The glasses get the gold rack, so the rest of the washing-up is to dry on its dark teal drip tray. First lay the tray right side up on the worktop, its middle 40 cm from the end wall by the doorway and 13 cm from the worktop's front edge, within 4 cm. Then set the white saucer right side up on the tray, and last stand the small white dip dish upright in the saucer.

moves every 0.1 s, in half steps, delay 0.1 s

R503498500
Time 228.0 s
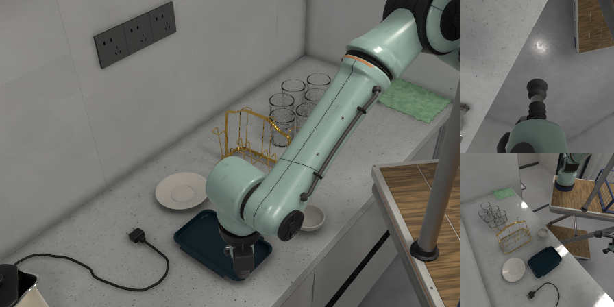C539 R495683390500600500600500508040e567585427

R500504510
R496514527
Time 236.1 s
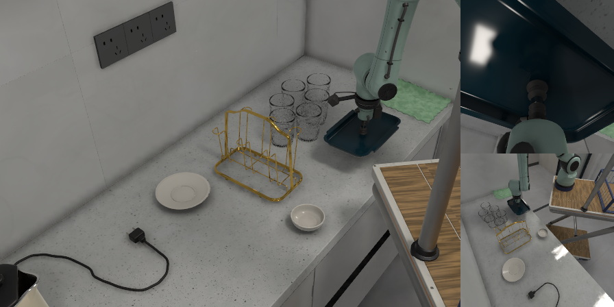C539 R582726546500600499490501600000e600583522

R503548518
R501524506
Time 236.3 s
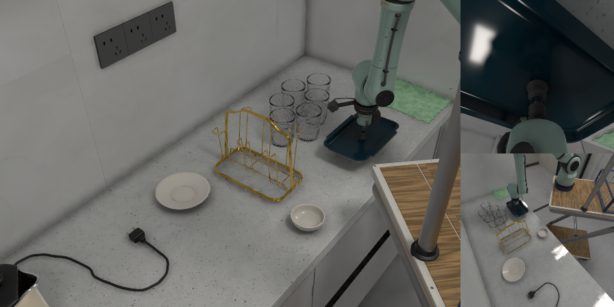C539 R583733549500600499490501599000e596590526

hold
R501498498
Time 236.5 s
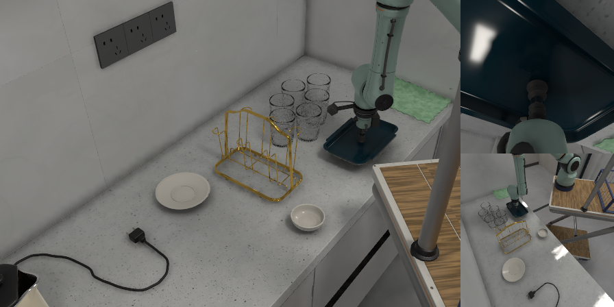C539 R583735550500600500490500600000e593593526

hold
R501500498
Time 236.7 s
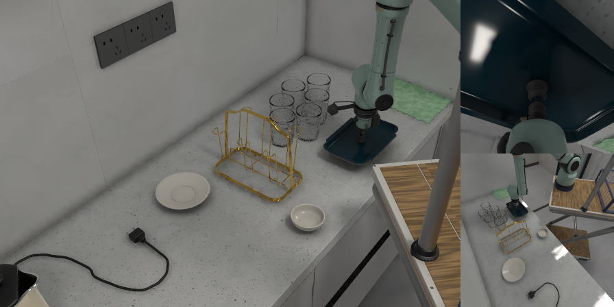C539 R583735550500600500490500600000e592593525

R500512500
R499526502
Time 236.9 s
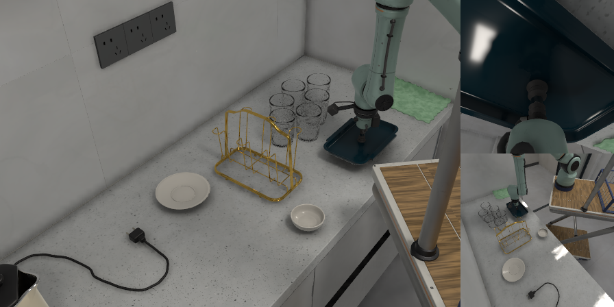C539 R583735550500600500490500600000e592594525

R502528501
R502524501
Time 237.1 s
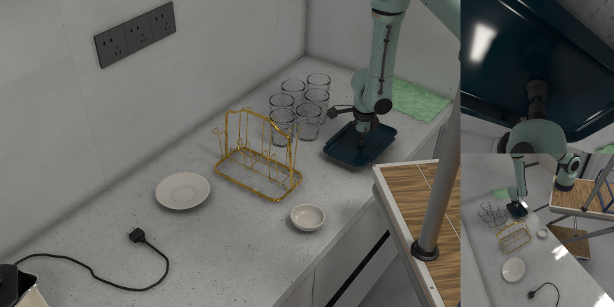C539 R583739550500600500490500600000e590597526

R500516503
R500510500500500500530
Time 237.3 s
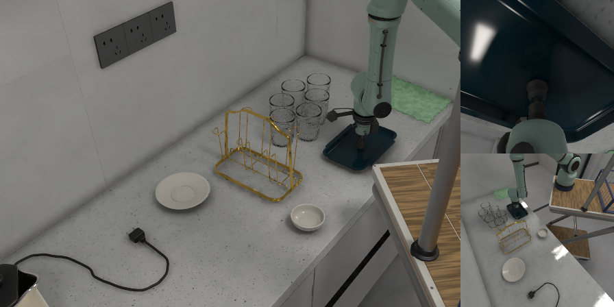C539 R583742551500600500490500600000e587599525

R500504497
hold
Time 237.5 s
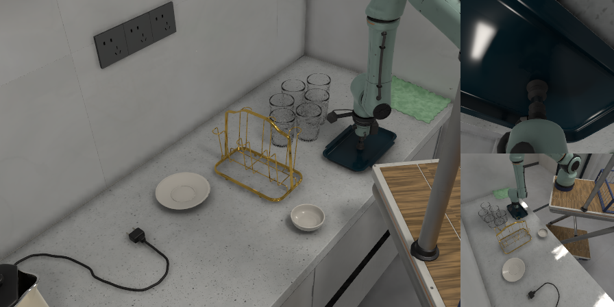C539 R583742551500600500490500600000e586601526

hold
hold
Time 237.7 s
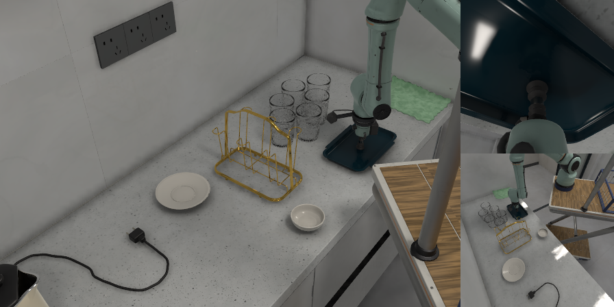C539 R583743551500600500490500600040e586601526

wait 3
R501476498
R497450498
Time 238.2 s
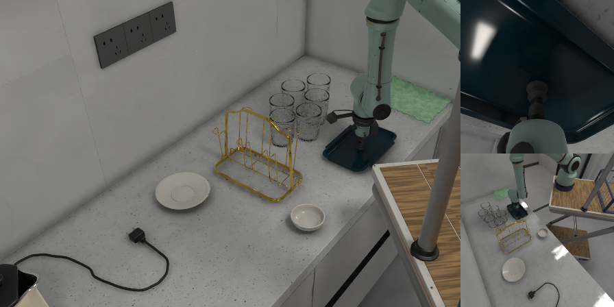C539 R583743551500600500490500600040e586601526

R482430491
R463418483502502501500e580434505
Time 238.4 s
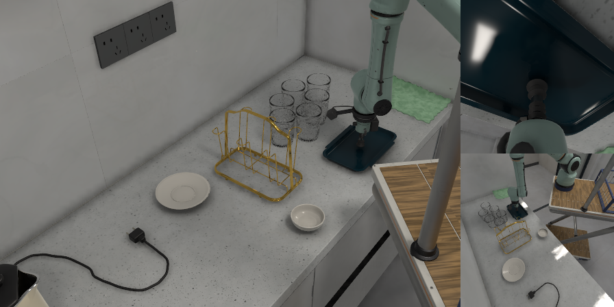C539 R583738551500600500490500600040e591596526

R446418478500504500500e573444502
R434424473500504500500e549458493
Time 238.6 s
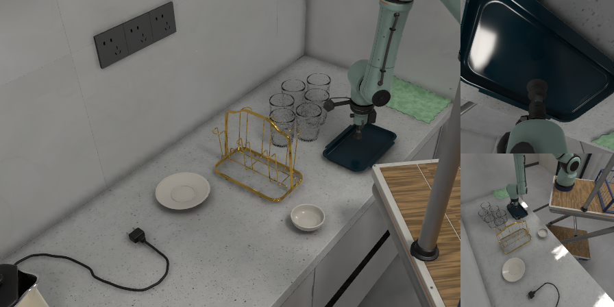C539 R579729549500600500491500600040e599588526

R427430470500506500500e527468486
R424432470500506500500e512474482
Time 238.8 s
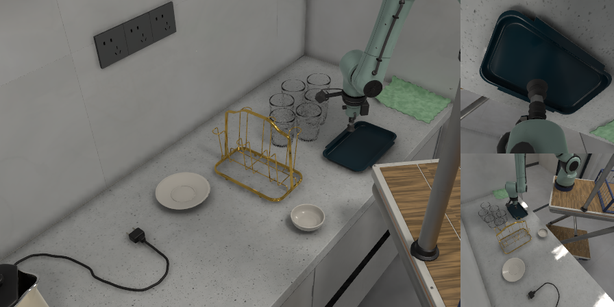C539 R572720546500600500492500600040e604584525

R424436467499506502500
R421438468
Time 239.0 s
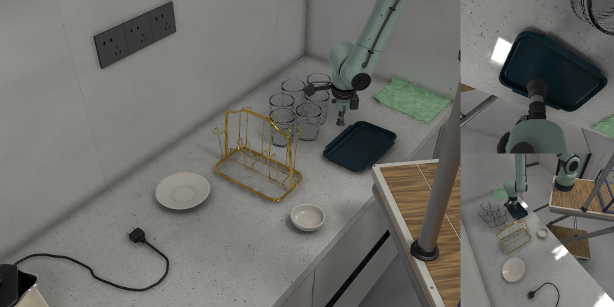C539 R563713543500600500495500600040e606580523

R419440466500504503500
R421440468500506503500
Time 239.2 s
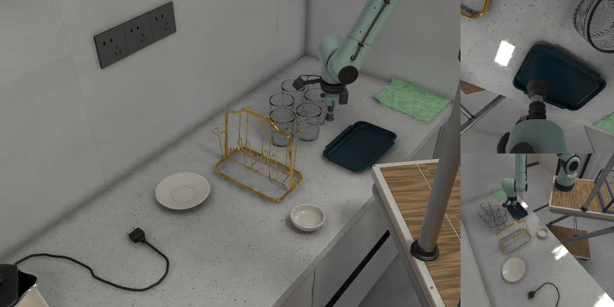C539 R554706540499600500497500600040e605578520

R421440468500506503500
R419442466500506503500
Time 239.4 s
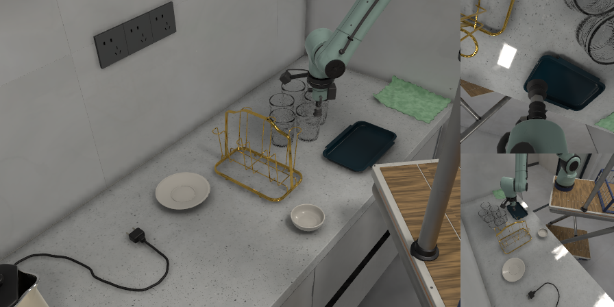C539 R545700536498600500499499600040e604576518

R418442465500506503500
R418444465500504503500
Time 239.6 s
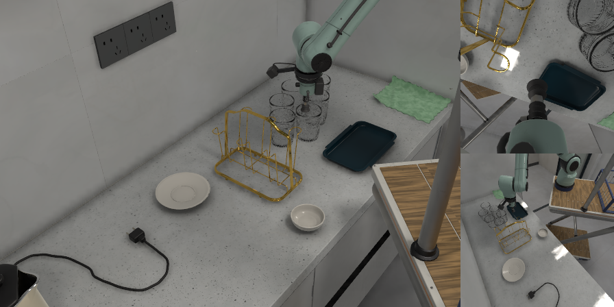C539 R536693533497600501501499600040e601575515

R416450464500504503500
R413458461500506503500
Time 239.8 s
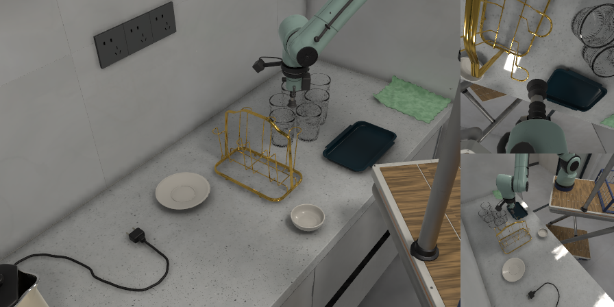C539 R527687529497600501503499600040e599575512

R410472459500506503500e454522487
R408488458500506503500e448532489
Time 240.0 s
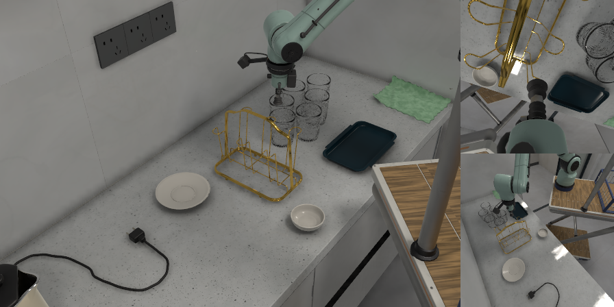C539 R517683525496600501505499600040e594576510

R408506458502506504500e437542486
R410520459502504504500
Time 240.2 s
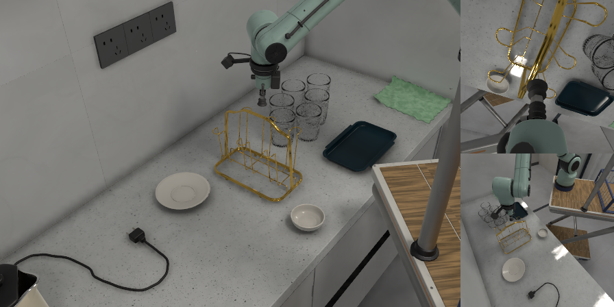C539 R507681521495600501508499600040e588580509

R413536461500504503500
R416546464500506503500
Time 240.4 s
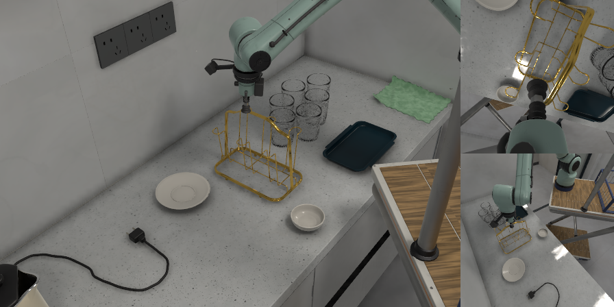C539 R496684516494600502509499600040e581585507

R421554468500506503500
R424560470500506503500
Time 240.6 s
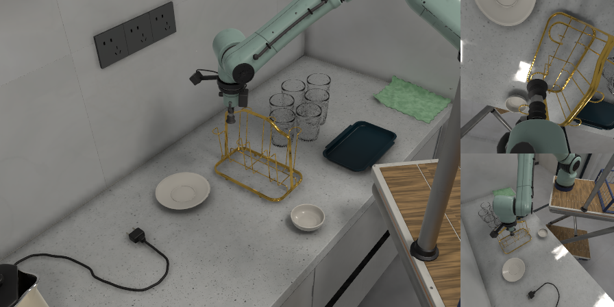C539 R487689512493600502511499599040e573593505

R426566474500506503500
R431570478
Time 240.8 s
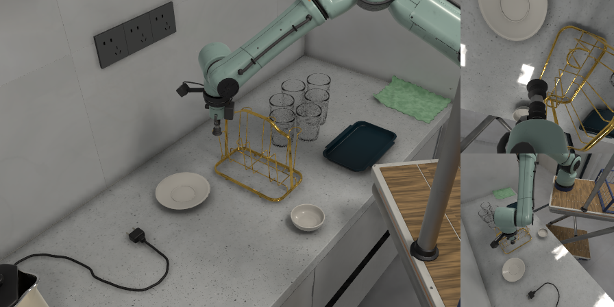C539 R478696509493600502514499599040e566602502

R434574483502502501500
R439578487
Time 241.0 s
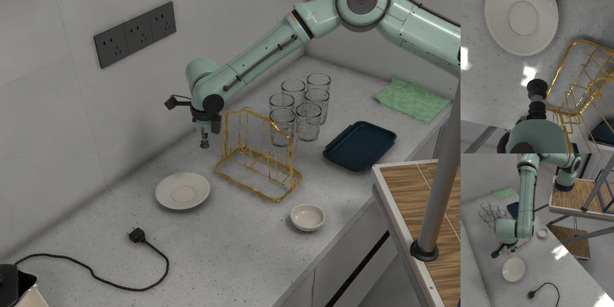C539 R470704507493600502515500599040e559612499

R449582490
R462582493
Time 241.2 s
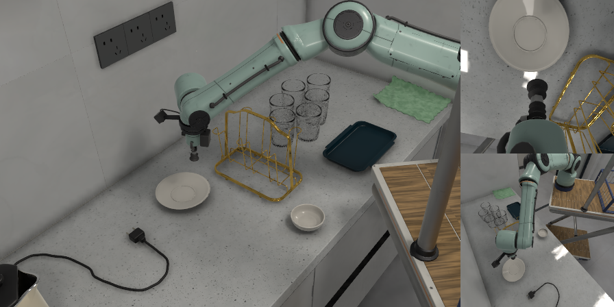C539 R463713506493600502516499599040e553624495

R478570495
R490552497
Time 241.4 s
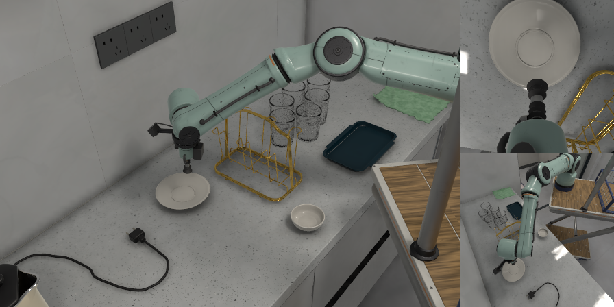C539 R458722505493600502516499599040e549636492

R498526499
R501506498
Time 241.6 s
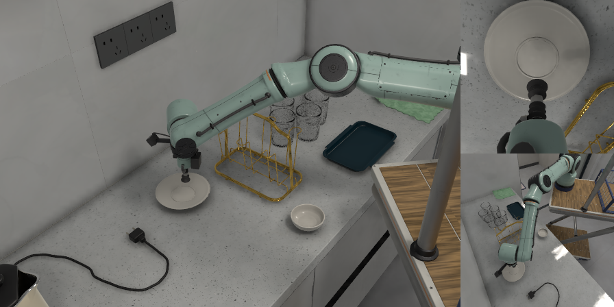C539 R457729505493600502516499599040e548643489

hold
hold
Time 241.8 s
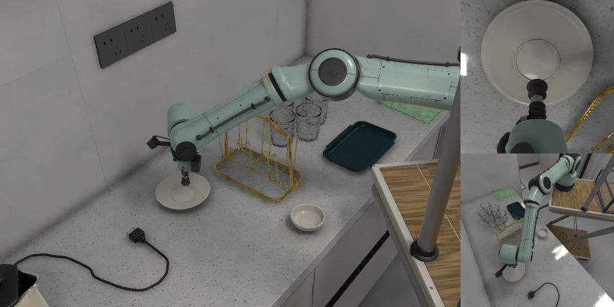C539 R457730505492600502516499599040e548644489

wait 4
R503494500
hold
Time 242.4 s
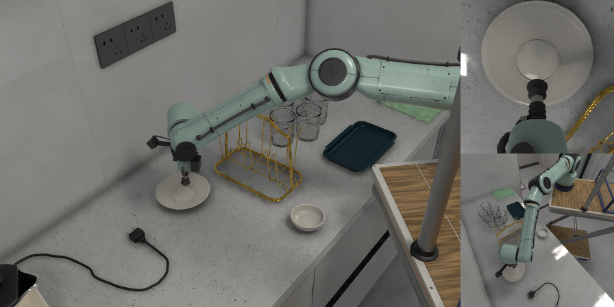C539 R457730505492600502516499599040e548644489

hold
R502498497
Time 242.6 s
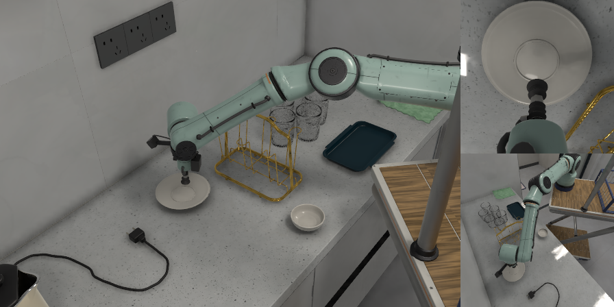C539 R457729505492600502516499599040e548643489

R502510497
R504532498498500499500
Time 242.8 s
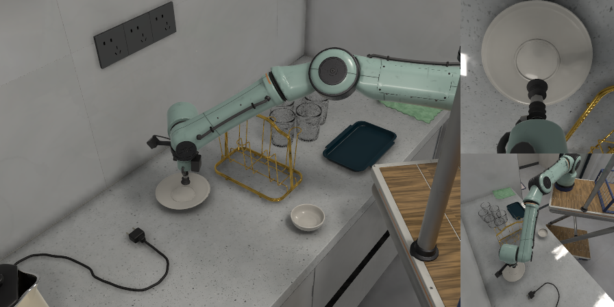C539 R457730505492600502516499599040e548643489

R504546498
R502546497
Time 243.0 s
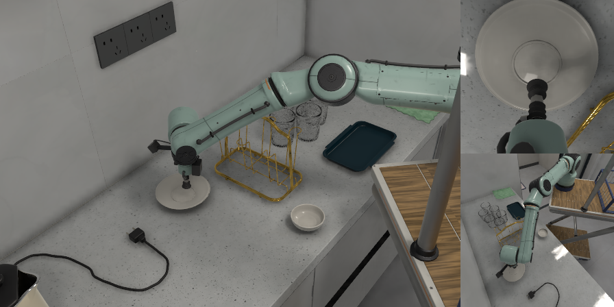C539 R457735505493600501516500599040e547647489

R503536500500500500460
R503524500
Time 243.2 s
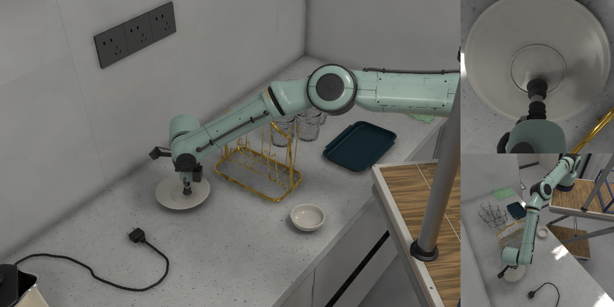C539 R457740505493600501516500599040e547652487

R501512498
hold
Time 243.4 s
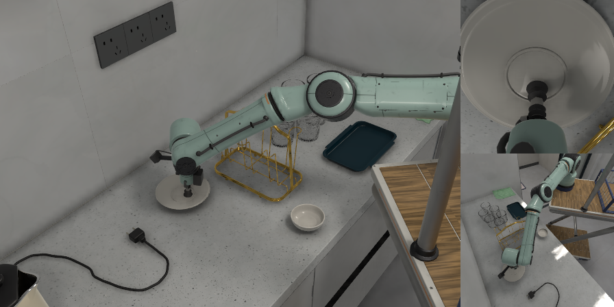C539 R457742505493600501516500599000e547655486

hold
hold
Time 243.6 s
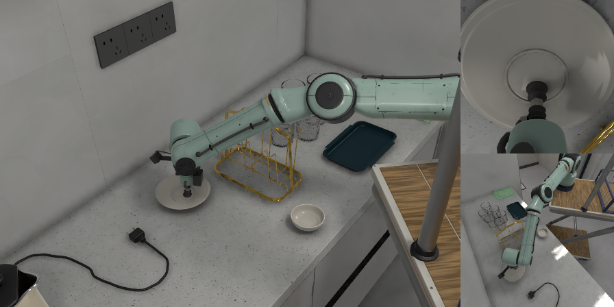C539 R457742505493600501516500599000e547656486

hold
R501480498
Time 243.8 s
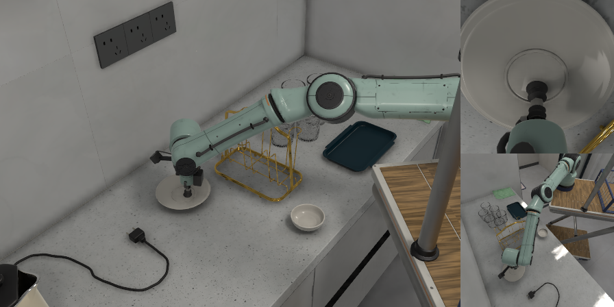C539 R457742505493600501516500599000e547656486

R502458497e504454521
R503428493e507426526
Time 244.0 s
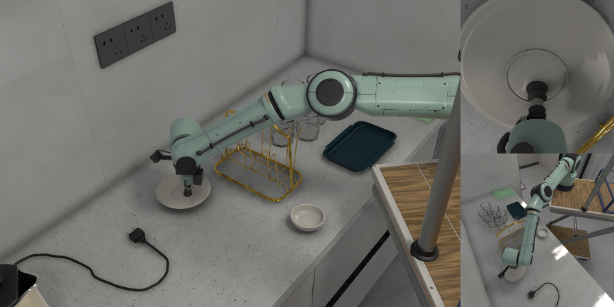C539 R457740505494600501516500599000e547655486

R508408486e511406524
R515398478e515396520
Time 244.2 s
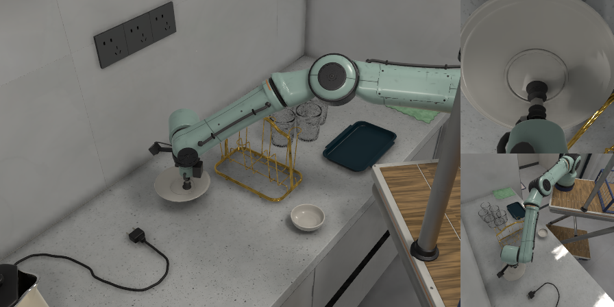C539 R458731503493600501516500599000e548647489

R521398473e519396515
R528400471e524396512
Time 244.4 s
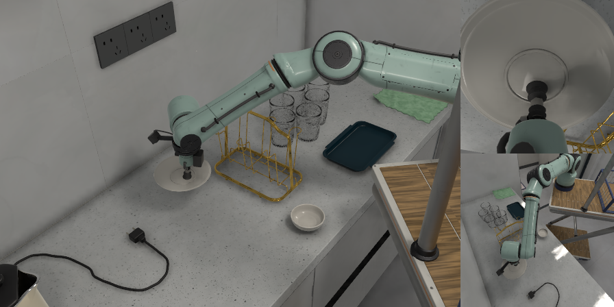C539 R460721501493600502516499599000e549635492

R536402475e531398509
R545404482e538400513
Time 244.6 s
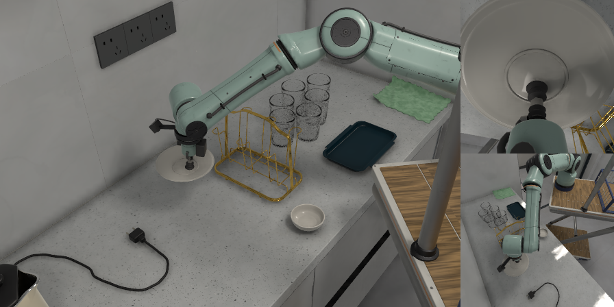C539 R463710498493600502516499599000e552623493

R554408490
R566416504500500497500
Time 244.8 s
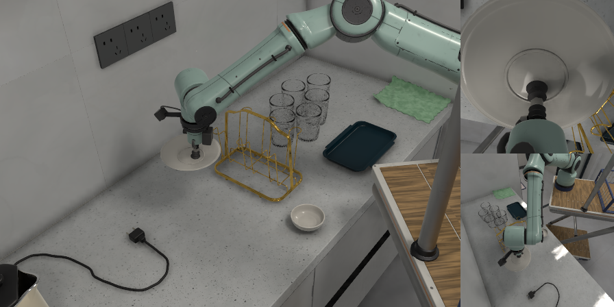C539 R468700497493600502516499599000e556612494

R574426516
R580438525
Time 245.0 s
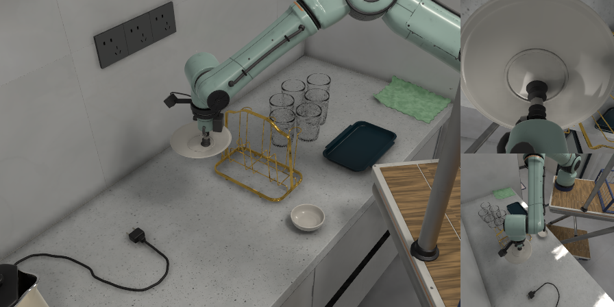C539 R476691498494600502516499599000e562601496

R585448532
R587458539500500497500
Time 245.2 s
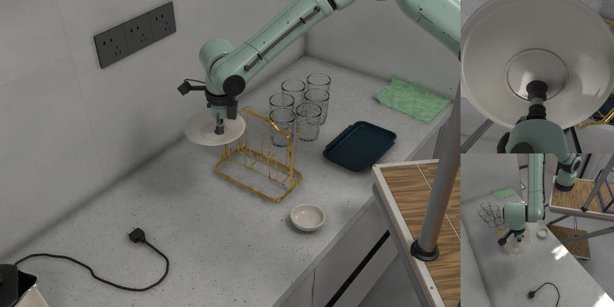C539 R485685501494600502516499599000e569592498

R589466543
R590472544500500497500e570450525
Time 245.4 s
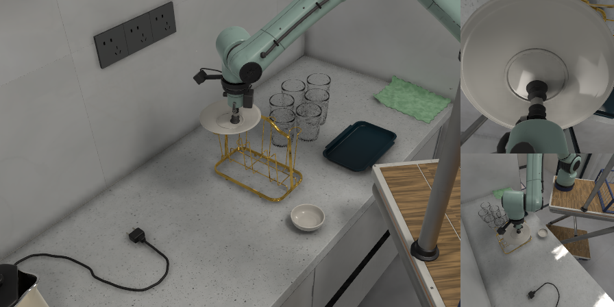C539 R495681505495600502516499599000e577584500

R592478545
R592486548498500499500
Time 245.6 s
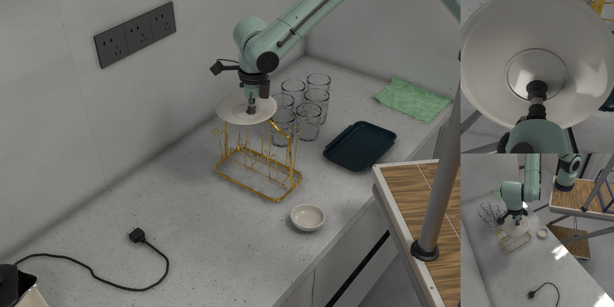C539 R505679510496600502516499599000e584578502

R592494548498500499500
R593500547500500497500
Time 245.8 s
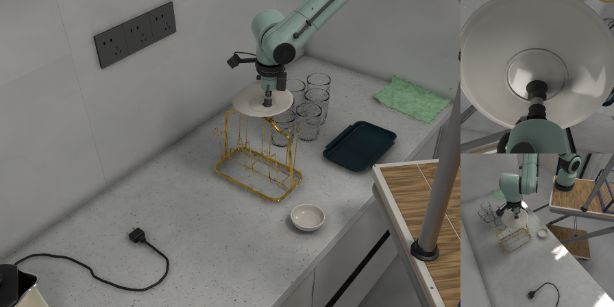C539 R515678516496600501516500599000e592574504

R593506544500500497500
R592514542
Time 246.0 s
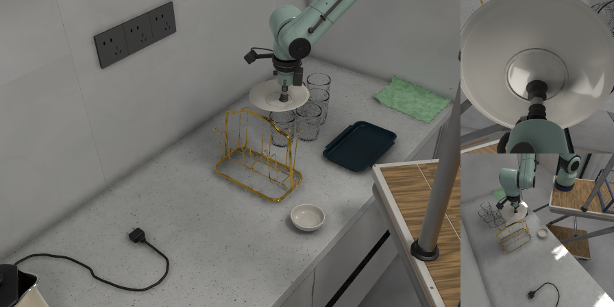C539 R526678521497600501516500599000e598570505

R591524540500500497500
R589532536
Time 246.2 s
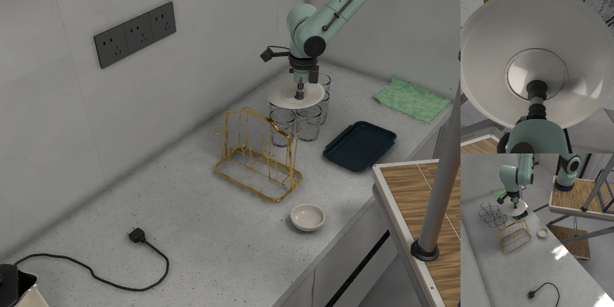C539 R536681526497600501516500599000e604568506

R586542533
R583550531
